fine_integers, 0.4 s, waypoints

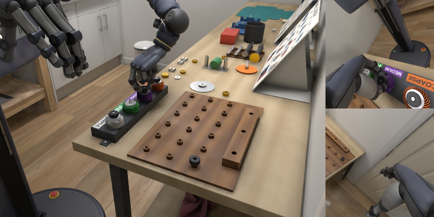R 439 -277 332, 0 0 -100, 100 0 0, 96, tips 15 -12 123, 21 106 124, 4 106 125, -13 107 122, -28 104 102. L 426 168 76, 0 0 -100, 76 65 0, 17, tips 15 -31 123, 23 -62 125, 6 -64 125, -10 -43 56, -22 -42 51. Base. Camera 703 -587 472, -24 83 -51, 96 27 -1
43932,-27666,33188,22211,22205,-11,9600,1494,-1205,12306,2111,10565,12424,394,10633,12532,-1255,10669,12163,-2815,10436,10223,42576,16812,7558,13188,28509,3,1676,1520,-3110,12343,2328,-6203,12472,638,-6368,12450,-1025,-4331,5591,-2203,-4192,5091,0,0,0

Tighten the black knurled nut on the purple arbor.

43966,-27760,33131,22215,22210,9,9600,1492,-1200,12307,2112,10562,12425,393,10631,12533,-1256,10666,12164,-2815,10434,10224,42618,16596,7686,23937,20357,9,150,1421,-5713,11343,2223,-5104,12072,540,-5071,11951,-1049,-4273,5603,-2124,-4108,5074,-3,-1,1
